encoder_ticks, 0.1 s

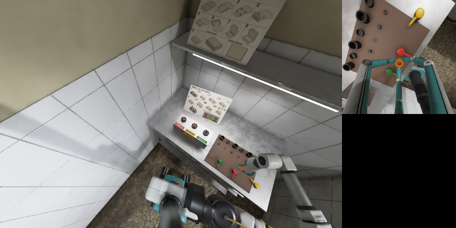R joints 98 99 -102 118 -94 87 40, 318 -452 149, 0 0 -100, -93 36 0, 19, tips 0 -16 199, 14 8 200, -14 8 199. Torso joints 434. Base. Camera 44 9 1095, 51 17 -84, 31 -95 -1
3168,3180,891,3386,983,3042,2499,19,0,-16,199,14,8,200,-14,8,199,434,0,0,2048

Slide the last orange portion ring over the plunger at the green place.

3176,3072,922,3382,1018,3070,2600,5,0,-9,197,4,2,196,-4,3,196,434,0,0,2048
